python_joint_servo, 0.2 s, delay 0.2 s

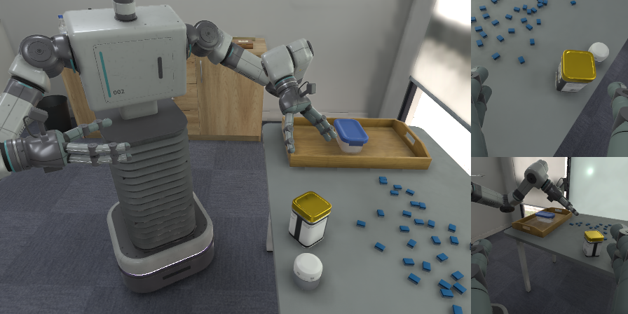R joints 46 38 -7 107 125 -80 41, 575 -147 1069, -7 99 -7, 100 8 2, 126, tips 0 -75 146, 12 74 147, -12 74 147. L joints 44 53 -11 117 -138 84 -54, 652 322 971, 74 4 -67, 12 -99 7, 126, tips 0 75 145, 12 -74 147, -12 -74 147. Torso joints 167. Camera 1168 -178 1383, -73 39 -56, 47 89 1
right.servo_j([0.801, 0.656, -0.117, 1.868, 2.184, -1.403, 0.712])
right.gripper.move(0.126)
right.move_thumb(0.000, -0.075, 0.146)
right.move_index(0.012, 0.074, 0.147)
right.move_middle(-0.012, 0.074, 0.147)
left.servo_j([0.768, 0.919, -0.199, 2.048, -2.411, 1.469, -0.940])
left.gripper.move(0.126)
left.move_thumb(0.000, 0.075, 0.145)
left.move_index(0.012, -0.074, 0.147)
left.move_middle(-0.012, -0.074, 0.147)
torso.move(0.167)

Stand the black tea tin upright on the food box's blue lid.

right.servo_j([0.800, 0.658, -0.114, 1.872, 2.185, -1.402, 0.714])
left.servo_j([1.145, 0.651, -0.489, 1.637, -2.448, 1.687, -1.027])
